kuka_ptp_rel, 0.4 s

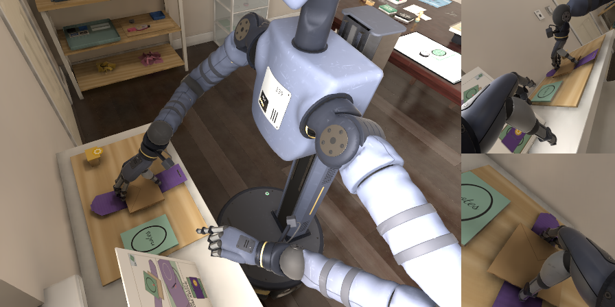R joints 31 30 -54 110 16 -76 51, 505 -84 22, 0 4 -100, 99 15 1, 96, tips 16 -16 122, 21 108 123, 4 108 123, -13 107 121, -27 101 104. L joints 27 87 -86 134 -87 -27 136, 341 198 84, 43 -38 -82, -61 55 -57, 72, tips 15 12 123, 15 -106 124, 6 -43 75, -10 -40 66, -22 -39 60. Torso joints 648. Base. Camera 444 496 821, -26 -60 -76, -93 36 3

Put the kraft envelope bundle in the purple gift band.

R: PTP_REL {A1 0.01, A2 -0.05, A3 -0.02, A4 -0.09, A5 -0.02, A6 0.03, A7 -0.01}
R: SET_thumb({thumb_x 0.1, thumb_y -11.5, thumb_z -4.3})
R: SET_index({index_x 0.1, index_y 10.2, index_z -4.3})
R: SET_middle({middle_x 0.0, middle_y 5.9, middle_z -2.8})
R: SET_ring({ring_x -0.1, ring_y 7.4, ring_z -3.2})
R: SET_little({little_x 0.2, little_y 2.3, little_z -1.5})
L: GRIP(71.3)
